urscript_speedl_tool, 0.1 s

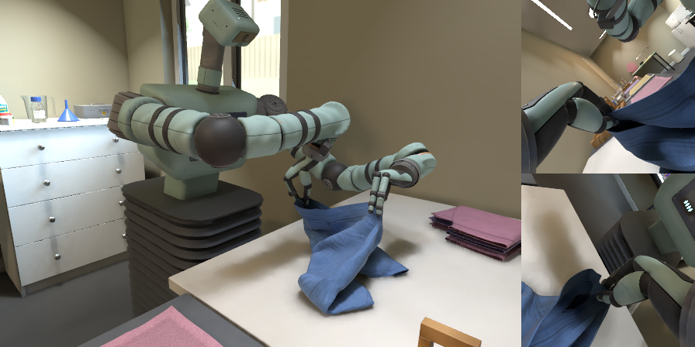R 101 257 769, 22 97 -10, -89 24 39, 0, tips 12 32 105, 18 42 105, 2 40 105. L 230 227 639, -42 76 -50, 50 65 57, 0, tips 13 -35 104, 18 -41 105, 3 -37 105. Base. Camera 366, 0 23 97, 100 -1 0

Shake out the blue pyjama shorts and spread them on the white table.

speedl(in_tool([0.061, 0.005, -0.074, -0.06, -0.17, -0.83]), a=5) # right
rq_move(255) # right
set_thumb([0.000, 0.000, 0.000]) # right
set_index([0.000, 0.000, 0.000]) # right
set_middle([0.000, 0.000, 0.000]) # right
speedl(in_tool([-0.029, -0.006, -0.073, -0.04, -0.18, -0.20]), a=5) # left
rq_move(255) # left
set_thumb([0.000, 0.000, 0.000]) # left
set_index([0.000, 0.000, 0.000]) # left
set_middle([0.000, 0.000, 0.000]) # left
set_base([0.000, 0.000, 0.00])
